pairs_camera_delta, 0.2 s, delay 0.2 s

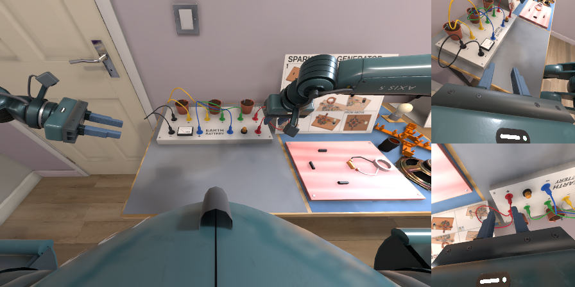R 193 -76 481, -1 25 97, -100 -2 0, 36. L -278 -41 404, 80 18 57, 28 73 -62, 36. Base. Head 0 49. Camera 438, 0 -66 -75

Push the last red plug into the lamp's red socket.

R: position x=+13 y=+0 z=-21 rotation rx=-16.6 ry=+11.1 rz=+18.0
